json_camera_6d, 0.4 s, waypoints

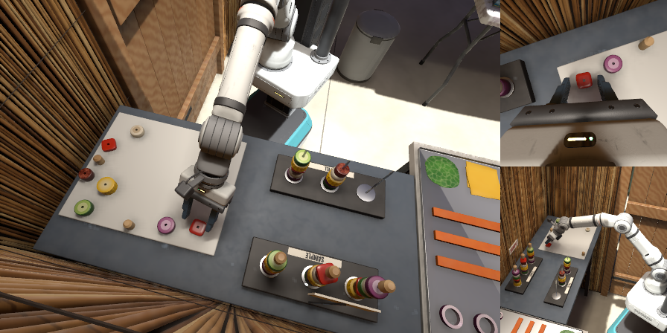R -121 123 605, -30 79 53, -89 -44 15, 52. Camera 665, 6 -45 -89
{"arm": {"position": [-0.121, 0.123, 0.605], "rotation": [-0.354, 0.427, -0.832, -0.887, -0.436, 0.153], "gripper": 0.052}}

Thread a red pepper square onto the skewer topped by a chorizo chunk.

{"arm": {"position": [-0.128, 0.144, 0.626], "rotation": [-0.353, 0.425, -0.833, -0.887, -0.436, 0.154], "gripper": 0.049}}
